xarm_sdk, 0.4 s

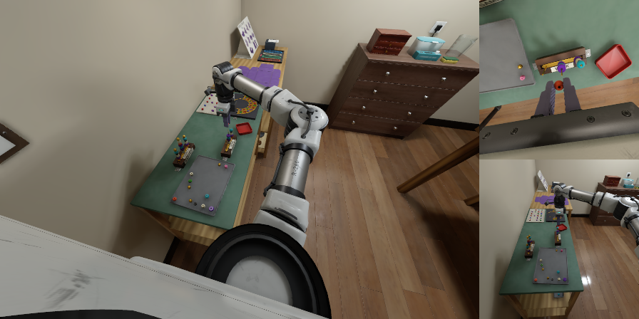R 810 229 177, -1 0 -100, 100 0 -1, 16. Base. Camera 243 19 662, 60 16 -79, 25 -97 0
arm.set_servo_cartesian([810.0, 229.1, 176.8, -179.7, 0.1, 89.7])
arm.set_gripper_position(121)
base.move(0.0, 0.0, 0.0)

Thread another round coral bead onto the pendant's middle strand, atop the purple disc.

arm.set_servo_cartesian([815.1, 229.3, 175.7, -180.0, -0.1, 89.7])
arm.set_gripper_position(89)
base.move(-0.2, 0.1, 0.0)
